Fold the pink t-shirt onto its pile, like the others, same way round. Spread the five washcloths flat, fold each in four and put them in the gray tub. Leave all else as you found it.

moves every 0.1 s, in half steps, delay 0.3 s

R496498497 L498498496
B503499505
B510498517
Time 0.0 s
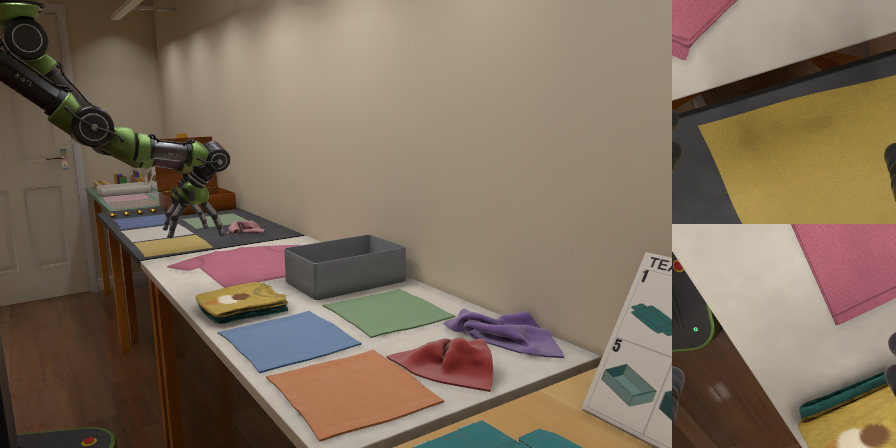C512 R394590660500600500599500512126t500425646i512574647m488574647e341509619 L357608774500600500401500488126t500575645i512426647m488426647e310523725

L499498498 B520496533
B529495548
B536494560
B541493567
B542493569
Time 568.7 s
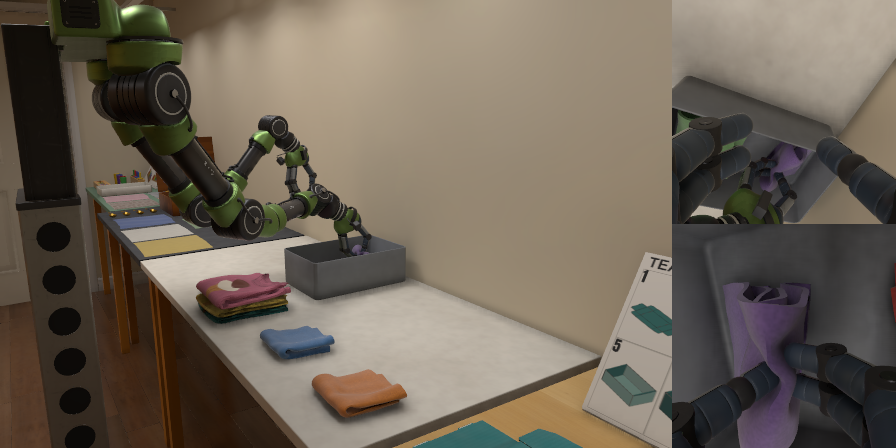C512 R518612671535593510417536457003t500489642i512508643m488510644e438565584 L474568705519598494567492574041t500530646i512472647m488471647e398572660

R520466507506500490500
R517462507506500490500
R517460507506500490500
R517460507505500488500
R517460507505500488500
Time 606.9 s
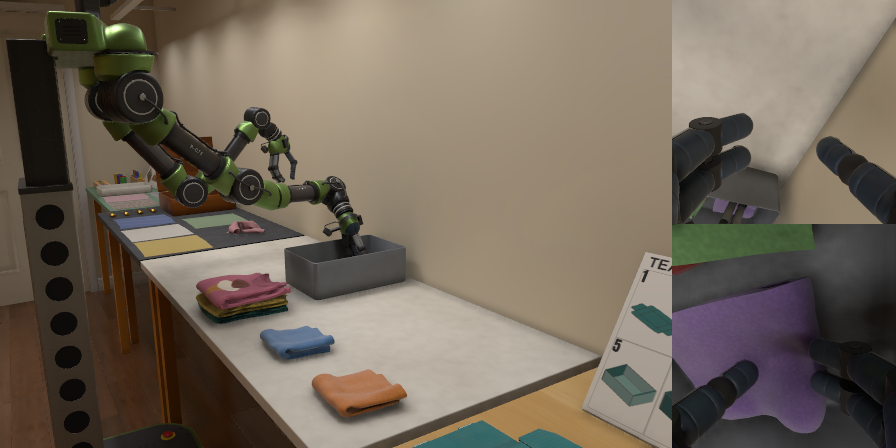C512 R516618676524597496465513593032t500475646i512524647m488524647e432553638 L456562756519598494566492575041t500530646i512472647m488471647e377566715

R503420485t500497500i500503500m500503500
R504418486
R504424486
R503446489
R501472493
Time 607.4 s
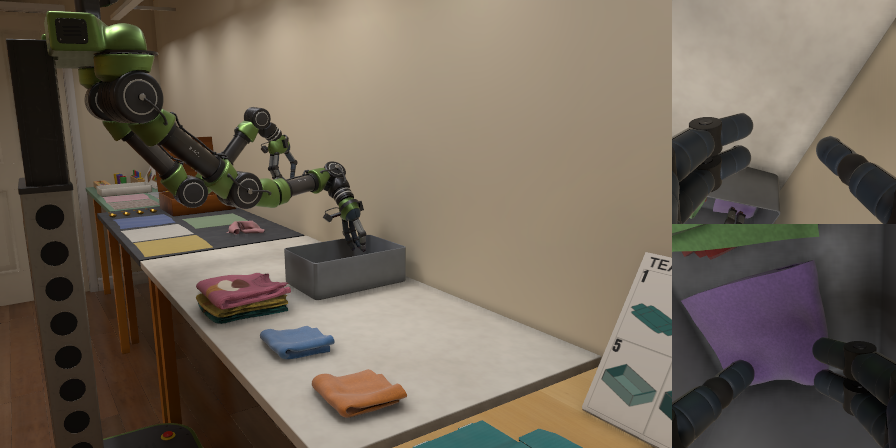C512 R517604674524597497465512593039t500471646i512527647m488527647e431555636 L456562756519598494566492575041t500530646i512472647m488471647e377566715

hold
hold
hold
R496500502510508497500t500499500i500501500m500501500
R494502506521518493500i500502500m500502500
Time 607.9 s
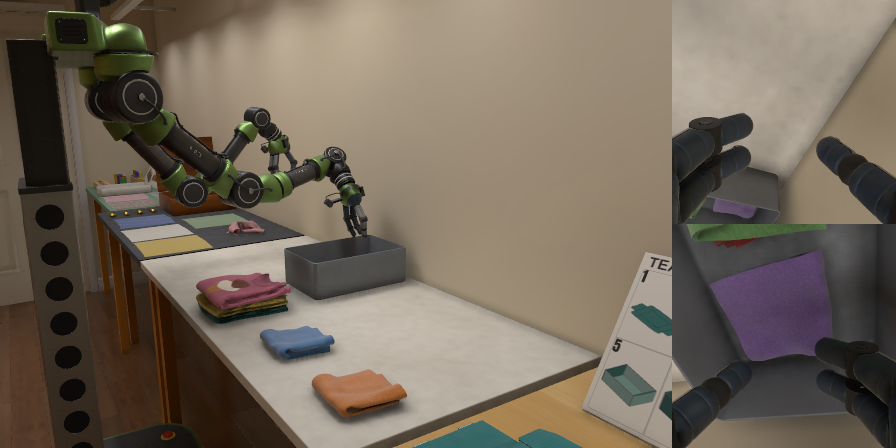C512 R518595673524597497465512593040t500471646i512528647m488528647e432554636 L456562756519598494566492575041t500530646i512472647m488471647e377566715

R494504510529524491500
R495506512532526492500t500498500i500502500m500502500
R498506513531528494500
R500506512529528495500
R500504512529530495500i500501500m500501500
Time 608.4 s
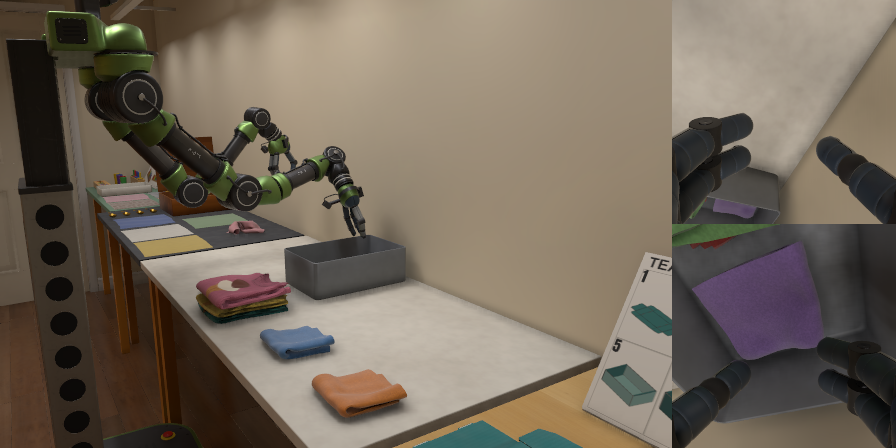C512 R517596675528596507477499597043t500470646i512530647m488530647e431557634 L456562756519598494566492575041t500530646i512472647m488471647e377566715

R500502512529530495500t500499500i500502500m500501500
R500502509529530495500
R499502507528530496500t500498500m500502500
R501500506526532497500
R501498506527532499500i500501500
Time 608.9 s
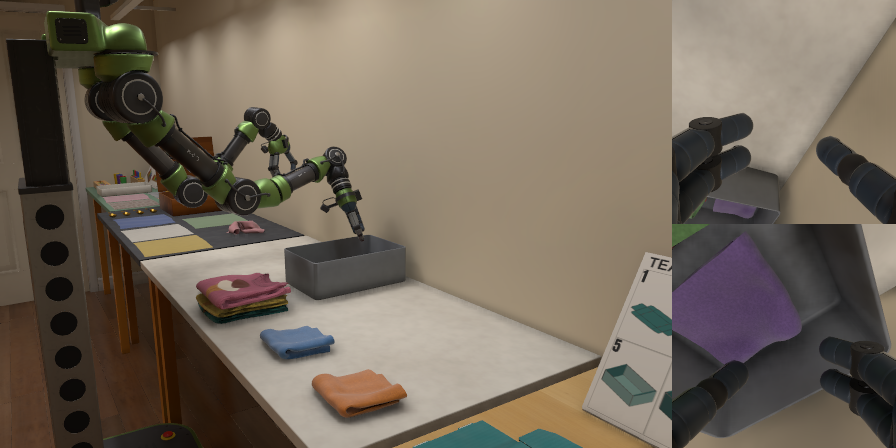C512 R518597678535591521498478598046t500468646i512532647m488531647e430559631 L456562756519598494566492575041t500530646i512472647m488471647e377566715

R501498506525534500500t500499500m500501500
R502498504525534500500t500499500i500502500m500501500
R502498504525534500500
R503498501524534503500t500498500m500502500
R502500499523534504500
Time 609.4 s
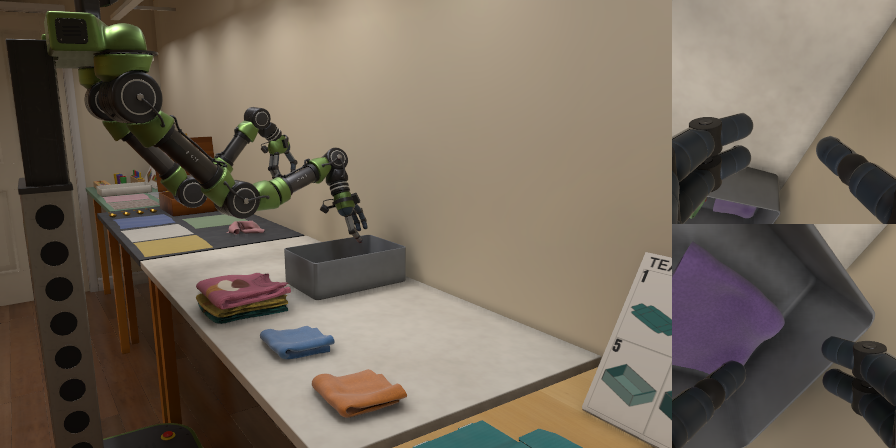C512 R518597680542586529521460589049t500466646i512533647m488533647e430560629 L456562756519598494566492575041t500530646i512472647m488471647e377566715

R502498499523536504500i500502500m500502500
R502498499523536504500
R504498498521536505500t500499500m500502500
R503498496520536507500
R503498496520536507500t500498500i500501500
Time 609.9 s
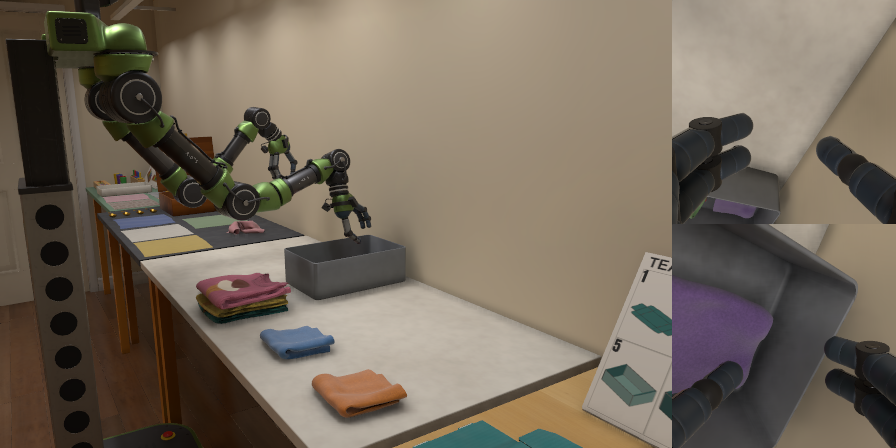C512 R519597680548582531543447573053t500465646i512535647m488534647e430561627 L456562756519598494566492575041t500530646i512472647m488471647e377566715

R503498496520536507500
R503498496518536508500t500498500i500502500m500501500
R503498494517538511500
R503498494517538511500i500502500m500502500
R502500495516538512500t500499500
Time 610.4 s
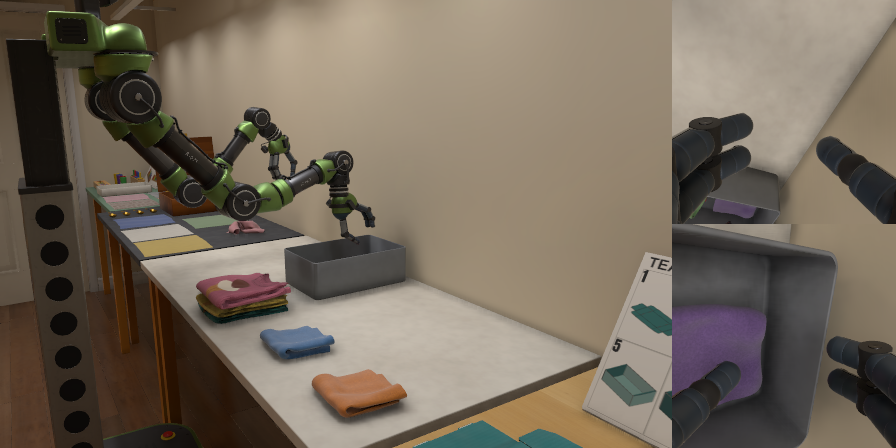C512 R520597680552580529563441550056t500463646i512536647m488536647e431561626 L456562756519598494566492575041t500530646i512472647m488471647e377566715

R500502496516536512500t500498500i500502500m500502500
R500502496515536515500i500501500
R502500495515536515500i500502500m500502500
R502500495513536516500i500501500
R500500496513536516500t500499500i500502500
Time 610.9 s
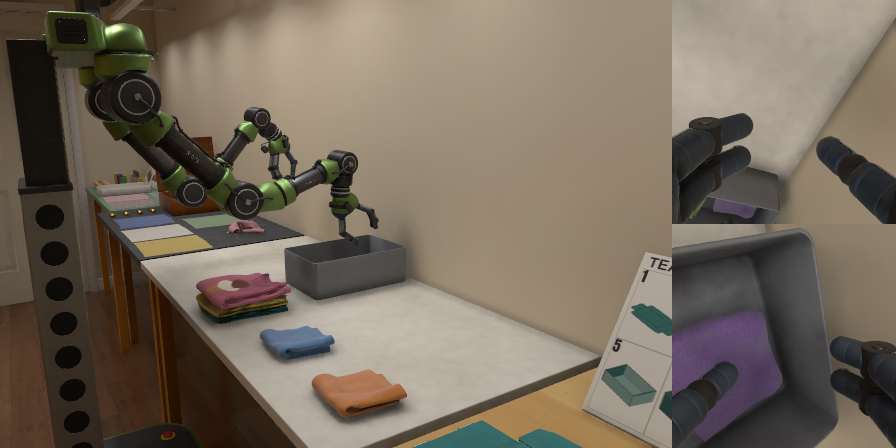C512 R521598679552582524579443523060t500461646i512538647m488538647e433560625 L456562756519598494566492575041t500530646i512472647m488471647e377566715

R498500496511536517500i500501500m500501500
R495500496512536518500t500498500i500502500m500501500
R495500496511536519500i500501500
R495500496511536521500t500498500i500502500m500502500
R496498497510534522500i500501500
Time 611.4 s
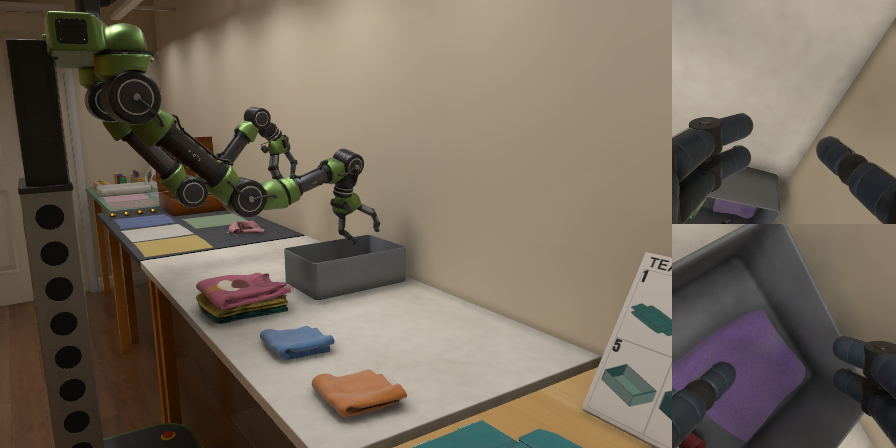C512 R521598678548586517588452495062t500460646i512539647m488539647e436557624 L456562756519598494566492575041t500530646i512472647m488471647e377566715

R495498498510534522500i500502500m500502500
R493498499508534523500t500499500i500501500
R490498499508534523500t500499500i500502500m500502500
R490496499506532524500i500501500
R488496500507532526500t500498500i500502500
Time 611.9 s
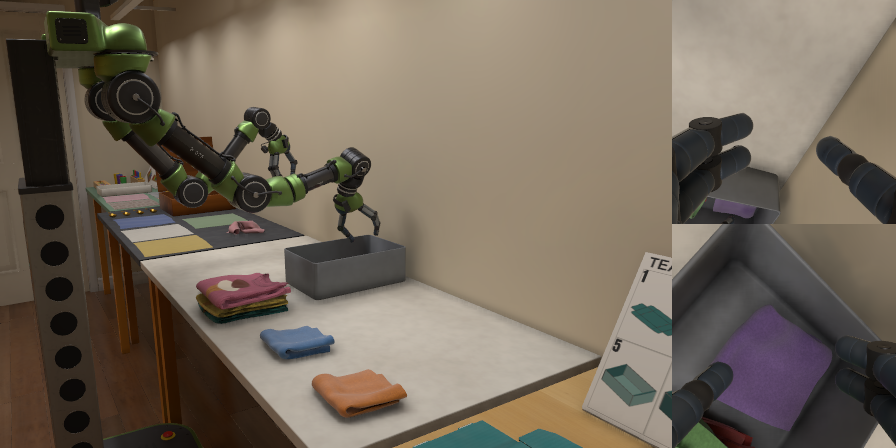C512 R520599678537592512589468468066t500458646i512541647m488541647e440554624 L456562756519598494566492575041t500530646i512472647m488471647e377566715

R488492502507532526500i500501500
R488492502506530524500
R489494501503520519500
hold
hold
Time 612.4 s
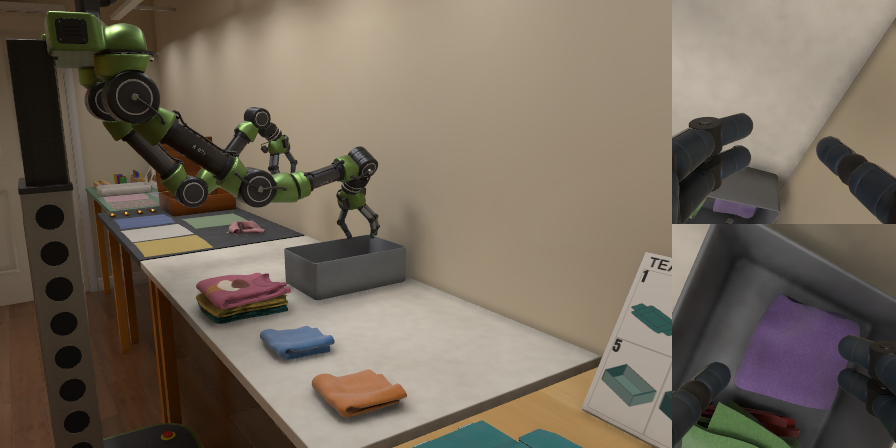C512 R518598678522597510583486446069t500456646i512543647m488542647e443551624 L456562756519598494566492575041t500530646i512472647m488471647e377566715

hold
hold
R493496495505490488500t500499500i500501500m500502500
R489494492509478479500t500498500i500503500m500503500
R484492488512468471500
R484490488512466468500t500498500i500503500m500503500
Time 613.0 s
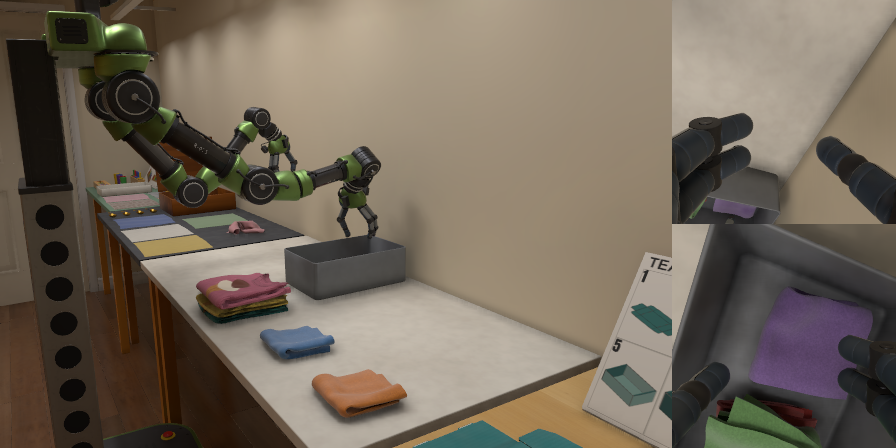C512 R517598678518598509581490443069t500456646i512543647m488542647e444550623 L456562756519598494566492575041t500530646i512472647m488471647e377566715

R484490488511464469500t500498500
R487492489510464467500t500498500i500502500m500502500
R487492489508464468500t500498500
R487492489508464468500t500498500i500502500m500502500
R484492488508464468500t500498500
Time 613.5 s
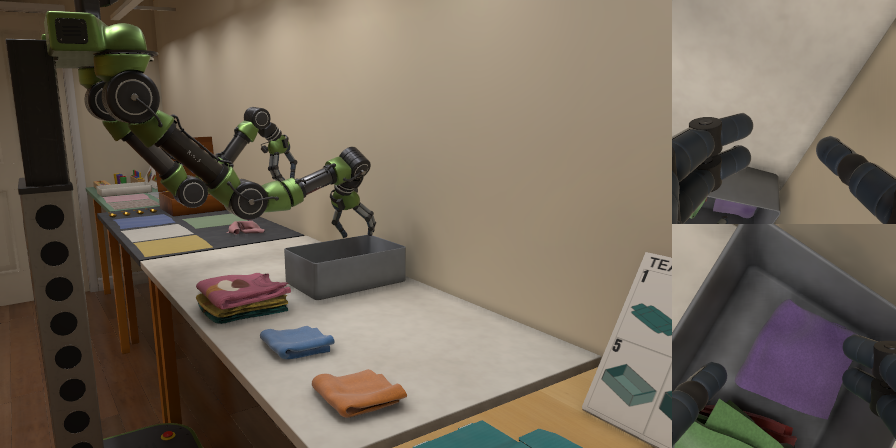C512 R515596676535591524589476461075t500453646i512546647m488546647e435561618 L456562756519598494566492575041t500530646i512472647m488471647e377566715

R484492488508464468500t500498500i500502500m500502500
R484492488506464469500t500498500i500502500m500502500
R487492489506462469500t500498500i500503500m500503500
R489492488504462470500i500502500m500502500
R489494488504462470500t500498500i500502500m500502500
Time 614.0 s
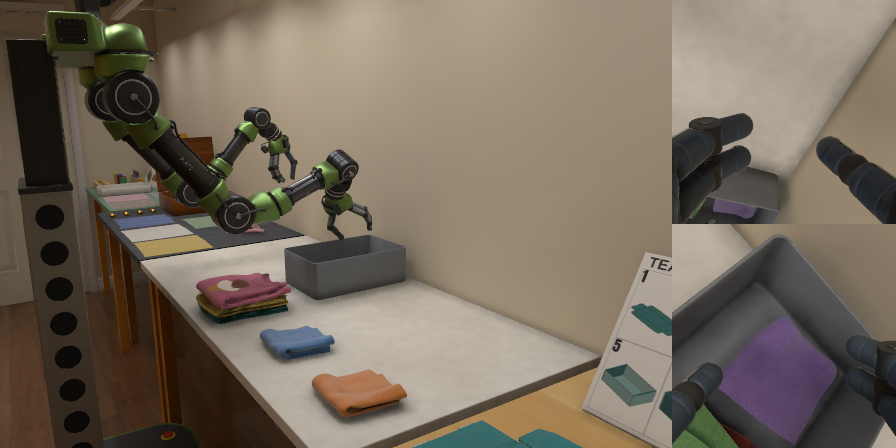C512 R513594674546579540588456483080t500451646i512548647m488548647e427569613 L456562756519598494566492575041t500530646i512472647m488471647e377566715

R489494488503462471500
R487494489502462470500t500497500i500502500m500502500
R488492491502462470500t500498500
R488494491502462470500t500498500i500503500m500503500
R488494491500462470500m500502500
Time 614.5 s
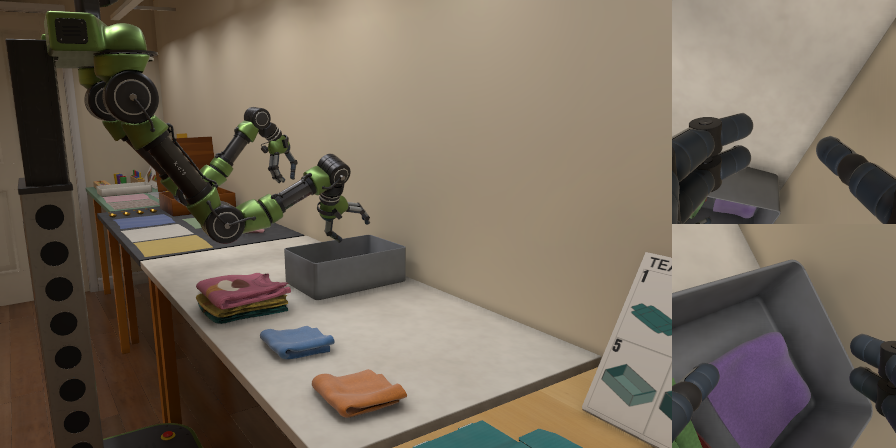C512 R511593672549567556578438506085t500448646i512550647m488550647e422573609 L456562756519598494566492575041t500530646i512472647m488471647e377566715

R489496488500462470500t500498500i500503500m500503500
R489494488498462471500
R489494488497462470500t500497500i500502500m500502500
R488494491497462470500
R488494491495460471500t500498500i500502500m500502500
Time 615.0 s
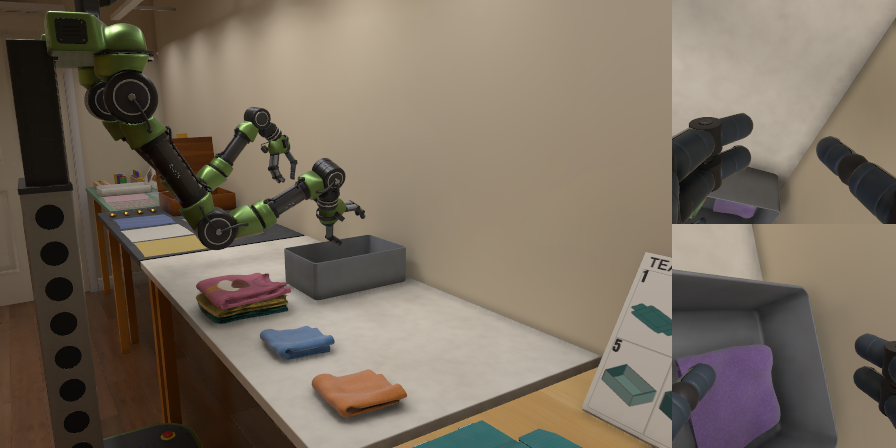C512 R509591671544556570558422525091t500446646i512554647m488554647e418576606 L456562756519598494566492575041t500530646i512472647m488471647e377566715

R490496490495460471500
R490496490494460472500t500498500i500502500m500502500
R490496490494462472500m500502500
R490496490492462473500t500497500i500502500m500503500
R490496490492462473500
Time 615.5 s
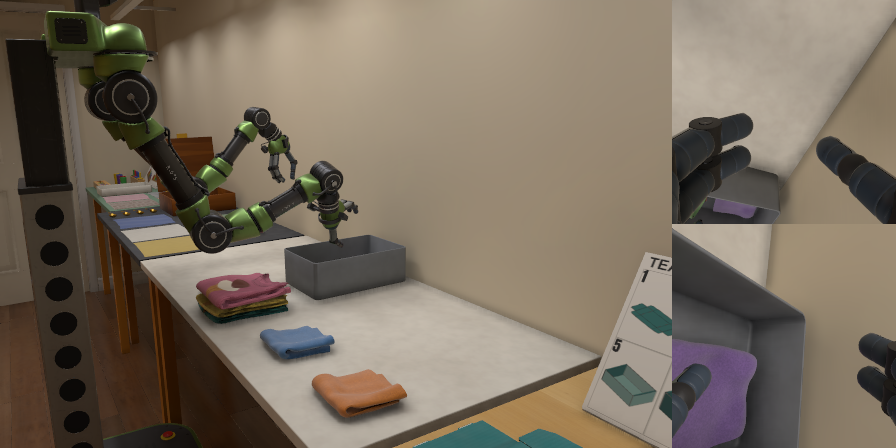C512 R506590669534549580530414541095t500443646i512556647m488556647e416577604 L456562756519598494566492575041t500530646i512472647m488471647e377566715

R491496491492464473500
R493496495494474481500
hold
R497498499
hold
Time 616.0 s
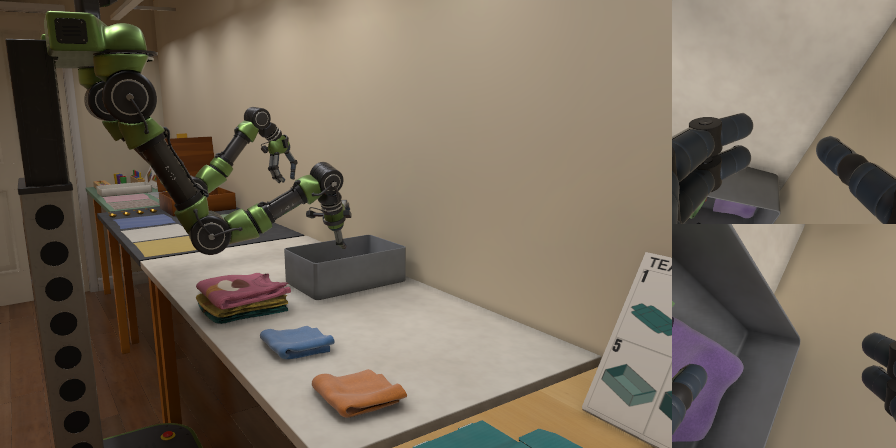C512 R504590667520548585499413550101t500440646i512558647m488559647e416577603 L456562756519598494566492575041t500530646i512472647m488471647e377566715

hold
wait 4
R494498497497486490500t500499500i500502500m500501500
R491496496492474481500t500498500i500503500m500502500
R489496492488464474500
R491496491487462473500t500498500i500503500m500502500
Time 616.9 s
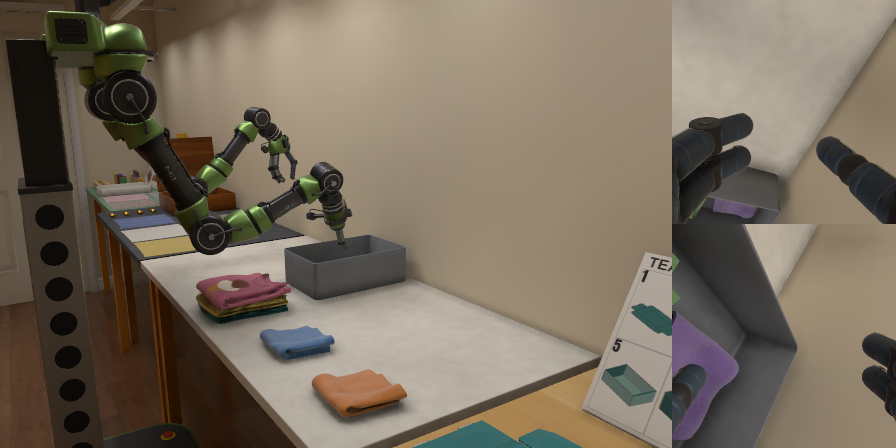C512 R504590667518549585495414550101t500440646i512558647m488559647e416577603 L456562756519598494566492575041t500530646i512472647m488471647e377566715

R491498491487460473500
R491498491486462474500t500498499i500502499m500502499
R489498492486462474500
R489498492484462475500t500498500i500502500m500503500
R489498492483462473500i500502500m500502500
